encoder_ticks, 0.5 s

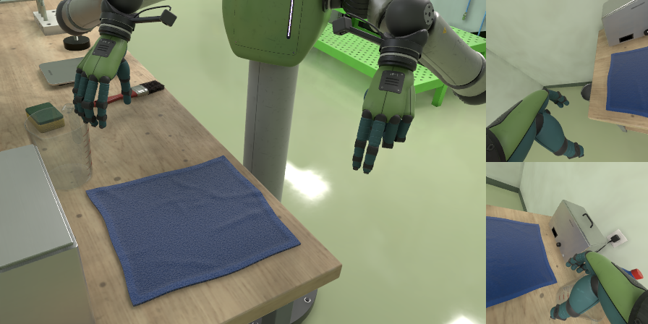R joints 68 40 -56 110 48 -92 53, 575 -159 1077, 0 0 -100, 100 4 0, 86, tips 15 -4 124, 21 96 126, 4 97 125, -12 98 122, -28 98 105. L joints 53 56 -30 110 55 -93 34, 555 327 1109, 0 0 -100, -100 -2 0, 84, tips 15 4 124, 23 -93 126, 6 -97 125, -10 -40 66, -21 -39 60. Camera 1219 337 1511, -77 -26 -58, -36 93 5
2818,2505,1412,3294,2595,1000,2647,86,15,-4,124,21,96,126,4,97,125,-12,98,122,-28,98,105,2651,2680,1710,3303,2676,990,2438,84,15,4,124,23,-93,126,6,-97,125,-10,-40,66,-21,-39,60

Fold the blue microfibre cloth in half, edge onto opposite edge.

2819,2426,1374,3316,2510,882,2820,48,15,14,124,21,78,126,4,78,125,-12,78,122,-28,81,109,2736,2507,1625,3137,2654,1059,2272,45,15,-17,124,24,-76,126,6,-79,125,-10,-40,66,-21,-39,60
